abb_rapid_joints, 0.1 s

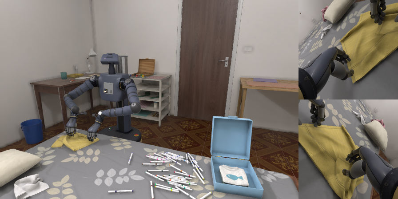R joints 51 38 -78 105 30 -59 50, 519 -86 40, 0 -1 -100, 91 41 0, 31, tips 15 24 125, 21 70 125, 4 70 125, -12 70 122, -28 72 109. L joints 58 42 -92 112 22 -65 76, 492 118 33, 1 1 -100, -99 17 -1, 31, tips 15 -24 124, 21 -69 125, 4 -70 125, -13 -70 122, -28 -73 109. Torso joints 372. Base. Camera 1508 1233 791, -84 -46 -28, -48 88 0
T_ROB_R: MoveAbsJ [51.4,38.4,-78.3,105.3,30.2,-58.7,49.6], vmax, fine, tool0;
T_ROB_R: g_MoveTo 31.1;
T_ROB_R: Set_thumb [15.1,23.9,124.7];
T_ROB_R: Set_index [21.0,70.1,125.4];
T_ROB_R: Set_middle [4.2,69.9,125.5];
T_ROB_R: Set_ring [-12.3,70.2,121.9];
T_ROB_R: Set_little [-27.9,72.4,109.2];
T_ROB_L: MoveAbsJ [58.3,42.4,-92.0,112.2,21.8,-65.1,76.1], vmax, fine, tool0;
T_ROB_L: g_MoveTo 30.8;
T_ROB_L: Set_thumb [14.8,-23.8,124.3];
T_ROB_L: Set_index [20.8,-69.5,125.2];
T_ROB_L: Set_middle [3.5,-69.8,125.0];
T_ROB_L: Set_ring [-12.8,-70.4,121.6];
T_ROB_L: Set_little [-28.0,-72.6,109.2];
Set_torso [372.5];
Set_base [0.0,0.0,0.0];

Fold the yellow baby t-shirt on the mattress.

T_ROB_R: MoveAbsJ [50.7,38.2,-78.6,104.4,29.5,-57.6,49.5], vmax, fine, tool0;
T_ROB_R: g_MoveTo 31.0;
T_ROB_R: Set_thumb [15.2,24.3,124.8];
T_ROB_R: Set_index [21.0,69.8,125.4];
T_ROB_R: Set_ring [-12.3,69.4,121.8];
T_ROB_R: Set_little [-27.8,72.9,109.2];
T_ROB_L: MoveAbsJ [58.3,42.1,-93.3,111.3,20.8,-64.0,77.1], vmax, fine, tool0;
T_ROB_L: g_MoveTo 30.5;
T_ROB_L: Set_thumb [14.9,-24.3,124.1];
T_ROB_L: Set_index [20.7,-68.8,125.2];
T_ROB_L: Set_middle [3.5,-69.2,125.0];
T_ROB_L: Set_ring [-12.7,-69.7,121.6];
T_ROB_L: Set_little [-28.0,-72.1,109.2];
